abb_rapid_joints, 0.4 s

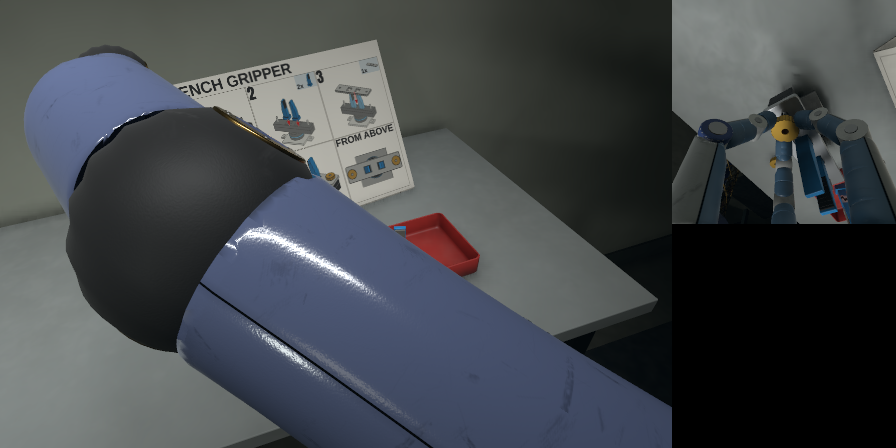R joints -25 63 -52 53 45 81 70, 672 49 112, 0 0 -100, 10 -100 0, 21, tips 0 -17 146, 16 10 146, -17 10 147. Torso joints 515. Camera 214 144 492, 62 -48 -62, -66 -75 -8
MoveAbsJ [-24.9,62.6,-51.6,52.7,44.6,80.8,70.1], vmax, fine, tool0;
g_MoveTo 21.3;
Set_thumb [0.0,-16.9,146.2];
Set_index [16.2,10.1,145.7];
Set_middle [-17.2,9.9,146.6];
Set_torso [515.5];

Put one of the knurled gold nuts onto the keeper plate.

MoveAbsJ [-25.2,63.0,-51.3,53.6,44.7,79.7,69.8], vmax, fine, tool0;
g_MoveTo 6.7;
Set_thumb [0.0,-3.4,139.8];
Set_index [-0.9,0.6,136.8];
Set_middle [1.4,-1.3,135.8];
